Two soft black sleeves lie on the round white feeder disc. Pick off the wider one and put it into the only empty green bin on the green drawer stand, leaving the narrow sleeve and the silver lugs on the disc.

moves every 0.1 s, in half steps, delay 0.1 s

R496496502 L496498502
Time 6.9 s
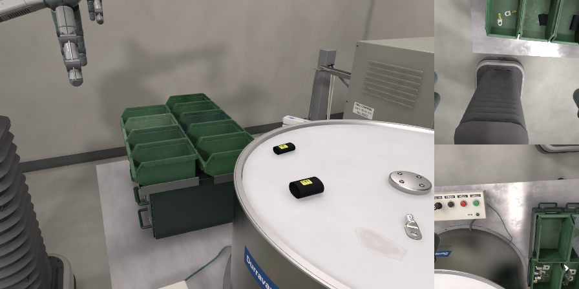C526 R445530374500600500461500592126t500425646i512574647m488574647e365479324 L417517484500600500539500408126t500575645i512426647m488426647e359499546

R506500500500500498500t500506500i500494500m500494500
R522506496502500494500t500512500i500489500m500489500
R544516493506502490500t500511500i500489500m500489500
R564524489508504484500t500509499i500490499m500490499
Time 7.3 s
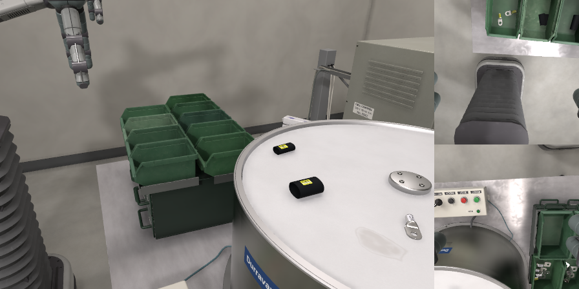C526 R450532373503600502461499592111t500435646i512564647m488564647e367480324 L417517484500600500539500408126t500575645i512426647m488426647e359499546

R578528485508504482500t500507500i500489500m500489500
R586530483508502478500t500506500i500489500m500489500
R592534483510504476500t500506500i500488500m500488500
R594534483510504476500t500506500i500489500m500489500
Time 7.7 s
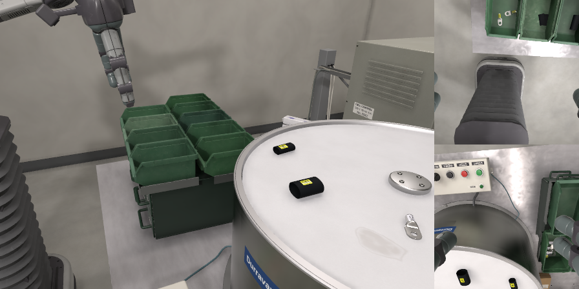C526 R469539370517598509464498593090t500443646i512551647m488551647e373484325 L417518484500600500539500408126t500575645i512426647m488426647e360499546

R594534483510504476500t500507500i500489500m500489500
R594534485510504476500t500508500i500495500m500495500
R592534485510504476500t500509500i500495500m500495500
R594534483510504476500t500509500
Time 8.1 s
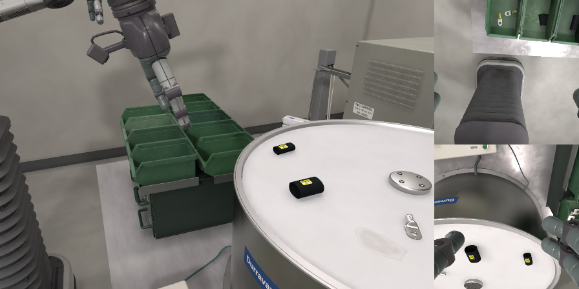C526 R490547367532594515466496594073t500452646i512542647m488542647e382489327 L417517484500600500539500408126t500575645i512426647m488426647e359499546

R594534483510504476500t500500499i500497500m500497500
R594534483510504476500t500509499i500489499m500489499
R594532485510504476500t500501500i500499500m500499500
R596534485510504476500t500507500i500497500m500497500
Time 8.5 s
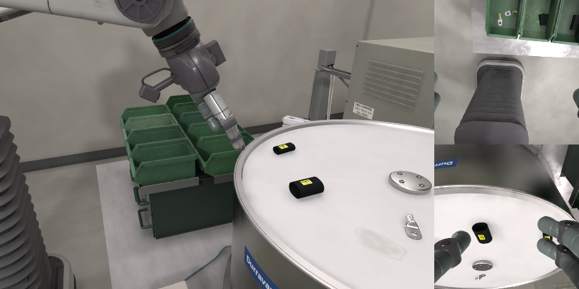C526 R511555363546586521468494595058t500459645i512535646m488535646e391495332 L417517484500600500539500408126t500575645i512426647m488426647e359499546

R588532485508502480500t500500501i500505500m500505500
R582528487506502484500t500501500
R566520493t500499500
R546514497
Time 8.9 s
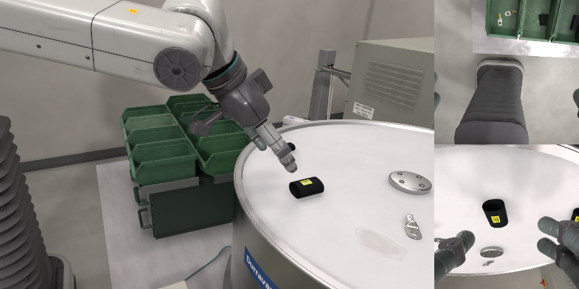C526 R529562360554581524469493595062t500460646i512539646m488539646e402503341 L417518484500600500539500408126t500575645i512426647m488426647e359499546

R526506498t500499500
hold
hold
L496496500
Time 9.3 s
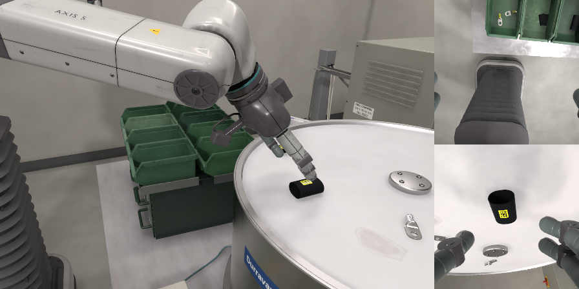C526 R533563360555580524469493595063t500459646i512539646m488539646e405505344 L417517484500600500539500408126t500575645i512426647m488426647e359499546

hold
hold
hold
R494492504
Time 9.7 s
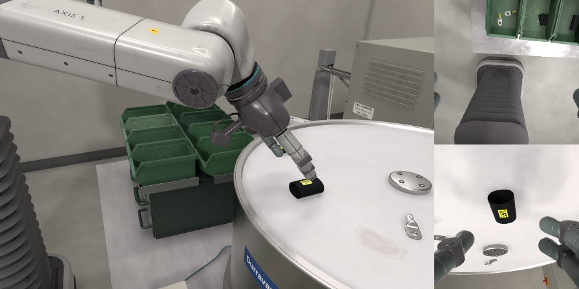C526 R533563360555580524469493595063t500459646i512539646m488539646e405505344 L417517484500600500539500408126t500575645i512426647m488426647e359499546

R492490504
hold
hold
hold
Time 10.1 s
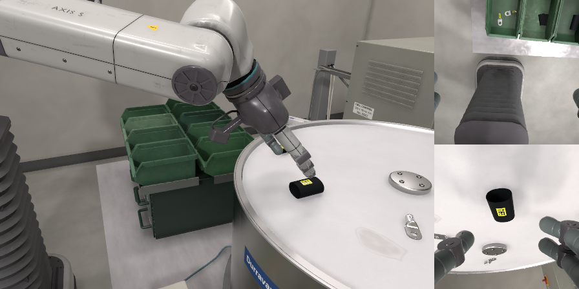C526 R532562360555580524469493595063t500459646i512539646m488539646e405505344 L417517483500600500539500408126t500575645i512426647m488426647e359499546

R496498502t500501500i500499500m500499500
R500508502t500505500i500495500m500495500
R506522502500500498500
R514536506t500505500i500495500m500495500
R518544510t500502500i500499500m500499500
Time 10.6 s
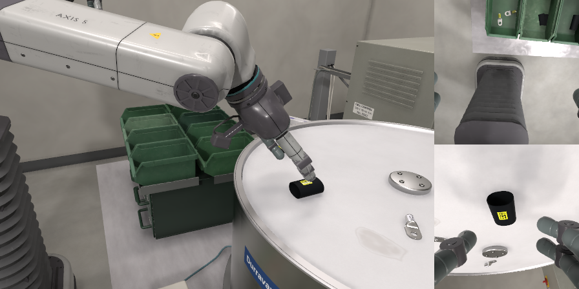C526 R534566360556580524469493595055t500463646i512536646m488536646e407508346 L417517483500600500539500408126t500575645i512426647m488426647e359499546

R518540510t500505499i500496500m500496500e526532538
R514530508t500501500i500499500m500499500e524520538
R508520508t500504499i500497500m500497500e520514532
R504514506t500500501i500499500m500499500e516510530
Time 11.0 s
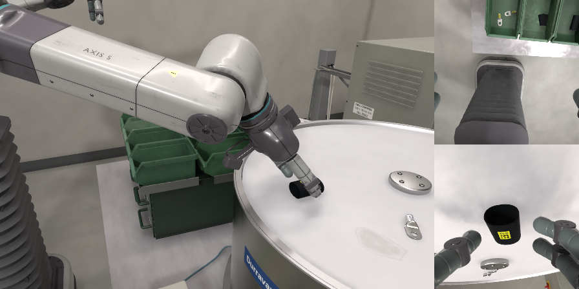C526 R538575362555580524469493595049t500467645i512533646m488533646e411511352 L418517483500600500539500408126t500575645i512426647m488426647e359499546

R500506502t500500501e514506524
Rt500499500e510508514
hold
Rt500504499i500497500m500497500
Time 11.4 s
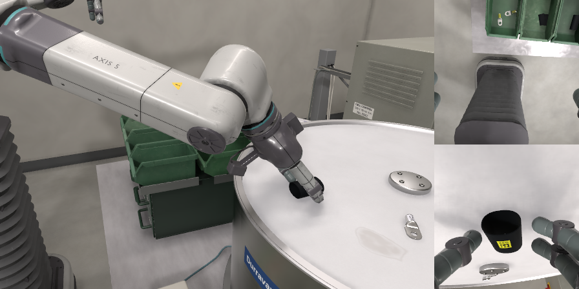C526 R539576362556579524469493595048t500467646i512532647m488532647e412511354 L417517484500600500539500408126t500575645i512426647m488426647e359498546

Rt500509500i500492500m500492500
Rt500512500i500488500m500488500
Rt500511500i500488500m500488500
Rt500502500i500498500m500498500
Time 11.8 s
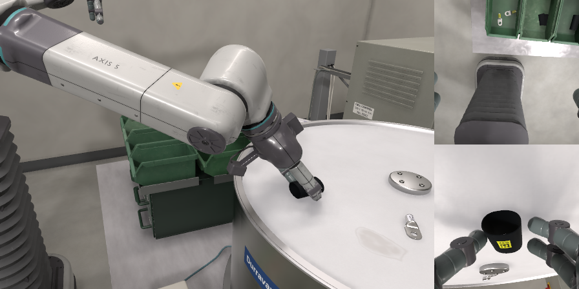C526 R539576362556579524469493595031t500476645i512525647m488524647e412511354 L417517484500600500539500408126t500575645i512426647m488426647e359499546

Rt500505499i500495499m500496499
R496498502t500506499i500495499m500496499
Rt500505499i500495499m500496499
Rt500504499
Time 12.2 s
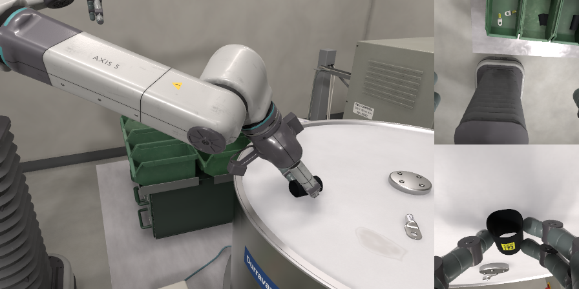C526 R539576362556579524469493595024t500480645i512522647m488520646e412511354 L417517484500600500539500408126t500575645i512426647m488426647e359499546

Rt500504499i500495499m500496499
Rt500505499i500494499m500495499
R494494502t500507498i500493498m500494499
R492482502t500507497i500493498m500494498
R488466504t500507497i500493498m500494498
R482450510496490500500
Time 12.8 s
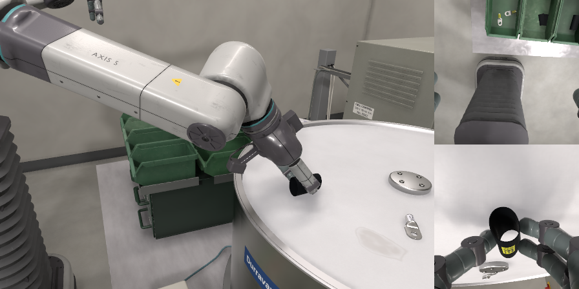C526 R539574362556580524469493595017t500484644i512518646m488518646e411509354 L418517483500600500539500408126t500575645i512426647m488426647e360499546

R478442516494480502500i500495499m500495499
R476450518494478502500t500505499
R478464518496482502500
R484480512t500505499
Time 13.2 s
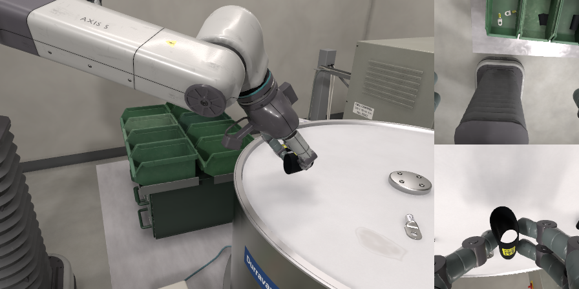C526 R535565366551581528456496590015t500485644i512517646m488517646e410503352 L417517484500600500539500408126t500575645i512426647m488426647e359498546

R492490506498496500500i500495499m500495499
R496496502
R496496502500500500500t500504499i500496499m500496499
Rt500503499i500497499m500497499
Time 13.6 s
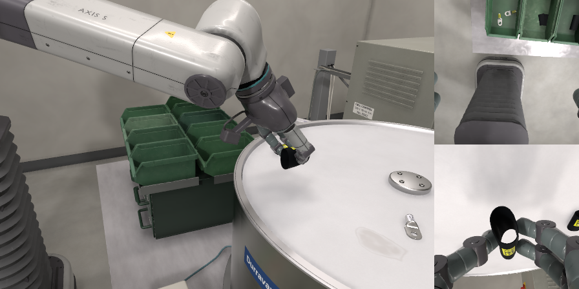C526 R534564366551581529455497589014t500485644i512516646m488516646e410503352 L417517483500600500539500408126t500575645i512426647m488426647e359499546

R494494502500500500500t500501500i500499500m500499500
R484494512498494500500
R470496524496486500500t500500501i500499500m500499500
R451494539494476502500t500501500i500499500m500499500
R437494549492468504500
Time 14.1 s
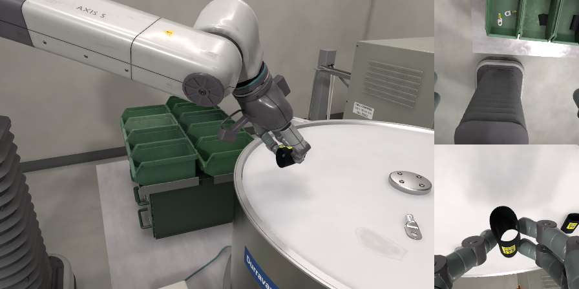C526 R531564369548582531449498586018t500482646i512518647m488518647e407499350 L417517483500600500539500408126t500575645i512426647m488426647e359499546

R429494555490462504500
R425496559488460504500
R427494561490462504500
R429496559490462504500t500502499
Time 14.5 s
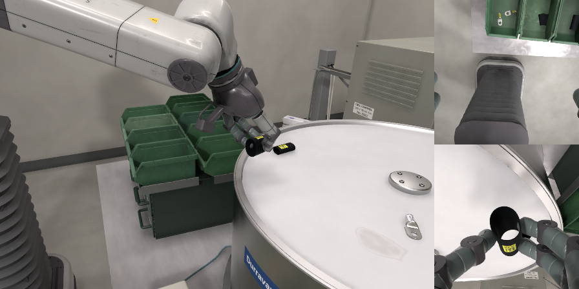C526 R517564381538585536428503569020t500481646i512518647m488518647e401492345 L417517483500600500539500408126t500575645i512426647m488426647e359499546

R431496557490462504500i500498499
R429494559490460504500
R429494559490462504500e494488500
R429496559490462504500e496490502
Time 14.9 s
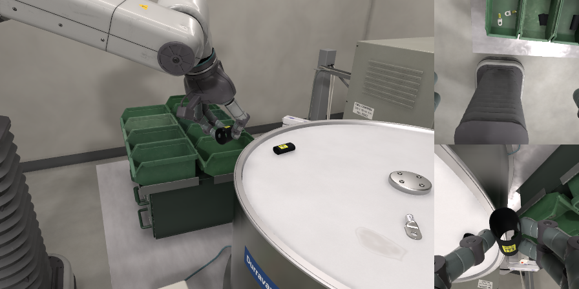C526 R502564393526589538412505547021t500481646i512519647m488518647e398488344 L417517484500600500539500408126t500575645i512426647m488426647e359498546

R429496559490462504500e500488508
R429494559490462504500t500504499e500484512
R429498559490462504500e504484516
R429502561490462504500e508486520
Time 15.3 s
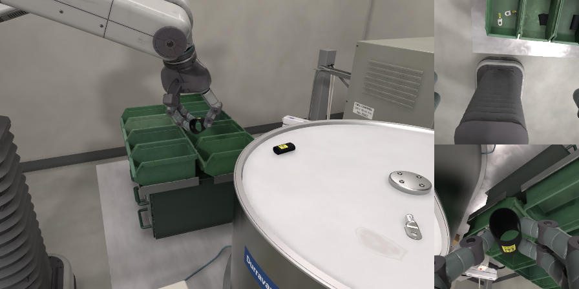C526 R488564405513592537402506520021t500481646i512519647m488518647e397484344 L417517483500600500539500408126t500575645i512426647m488426647e360498546

R433514557490462504500e512492522
R433524557490462504500t500503499
R439538551490462504500
R445552545490462504500
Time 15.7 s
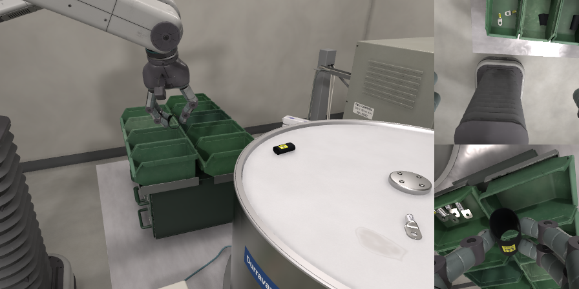C526 R474568417502595532400504493020t500481646i512519647m488518647e398482349 L417517484500600500539500408126t500575645i512426647m488426647e360499546

R458570535490464504500
R468586528490466504500
R482590516494478502500
R492584506498490500500
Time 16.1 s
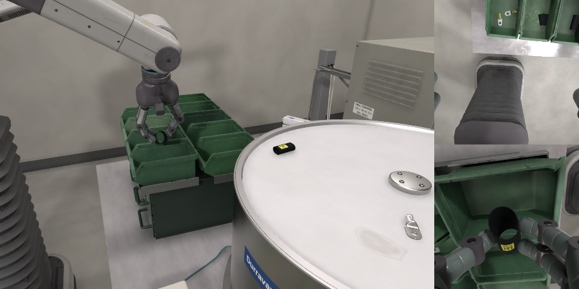C526 R466584423492597524405500468020t500481646i512519647m488518647e405487356 L417517484500600500539500408126t500575645i512426647m488426647e360499546

R496566502
R496548502
R496534502
R498526500
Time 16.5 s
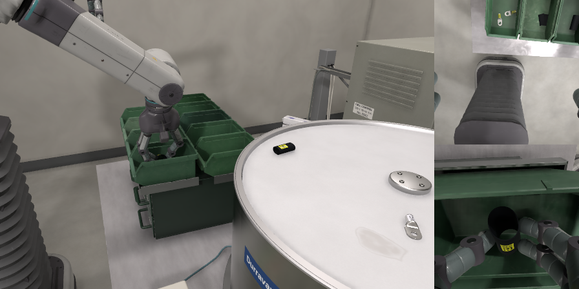C526 R466598424491597523406500465020t500481646i512519647m488518647e409492358 L417517483500600500539500408126t500575645i512426647m488426647e360498546

R498516500
hold
hold
hold
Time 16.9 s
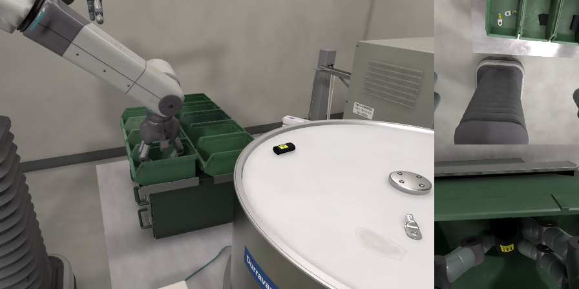C526 R466601424491597523406500466021t500481646i512519647m488518647e409493358 L417517484500600500539500408126t500575645i512426647m488426647e360498546

Rt500502499i500498499m500499499
Rt500498500i500502500m500503500
Rt500493500i500507500m500508500
Rt500491500i500508500m500509500
Rt500492499i500507499m500508499
hold
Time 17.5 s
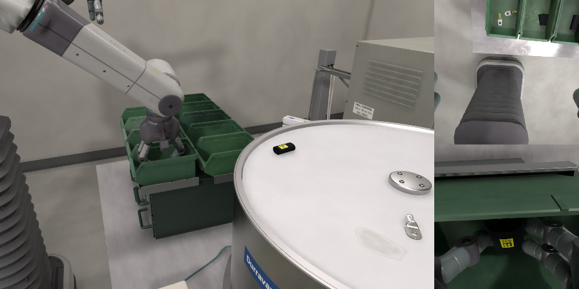C526 R466602424491597523406500466036t500473646i512526647m488526647e409493358 L417517484500600500539500408126t500575645i512426647m488426647e360499546

Rt500498500i500502500m500502500
hold
R498492502t500501500
R498478502
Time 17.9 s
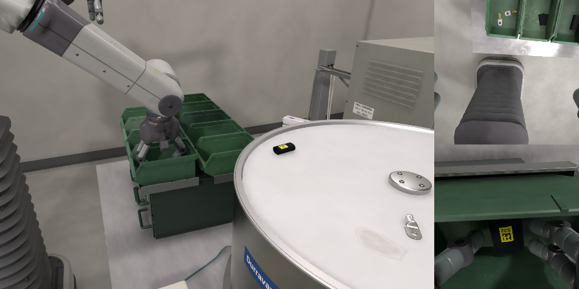C526 R466601424491597523406500466042t500470646i512529647m488529647e409493358 L417517483500600500539500408126t500575645i512426647m488426647e360499546

R498460500
R496440498
R498424496t500495500i500504500m500504500
R500406492t500490500i500510500m500510500
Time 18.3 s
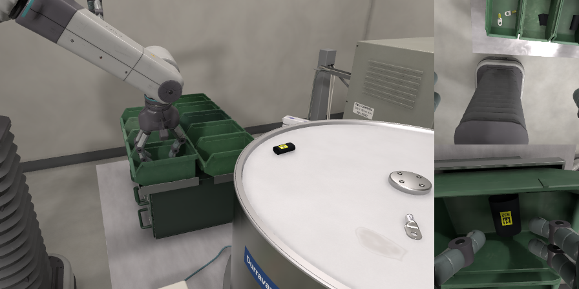C526 R466591423492597523406500466042t500470645i512529647m488529647e406488356 L417517483500600500539500408126t500575645i512426647m488426647e360498546

R502398486t500488500i500512500m500512500
R504400482
R504416480
R502438484
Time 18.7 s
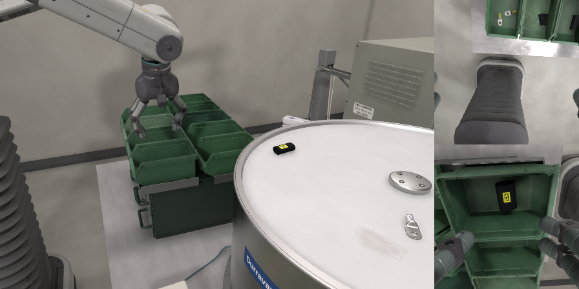C526 R467571420492597523406500466065t500458645i512541647m488540647e400481352 L417517484500600500539500408126t500575645i512426647m488426647e360499546

R502460488
R500480494
hold
hold
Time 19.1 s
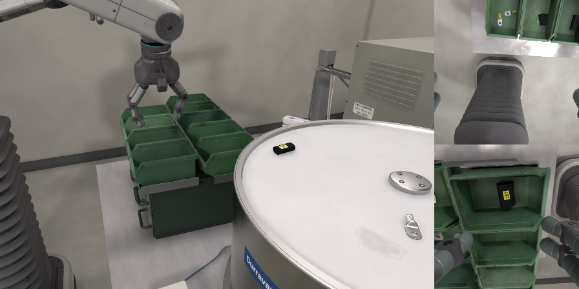C526 R468567418492597523406500466066t500458645i512541647m488541647e399480352 L417517483500600500539500408126t500575645i512426647m488426647e360499546

hold
hold
hold
hold
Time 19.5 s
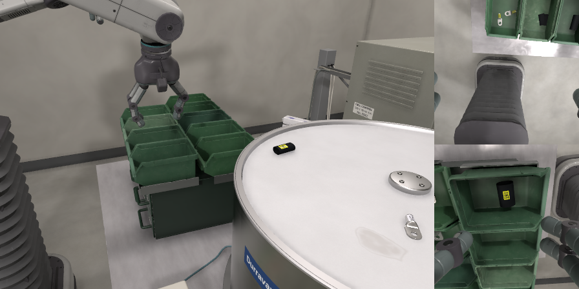C526 R468567418492597523406500466066t500458645i512541647m488541647e399480352 L417517483500600500539500408126t500575645i512426647m488426647e360499546

hold
hold
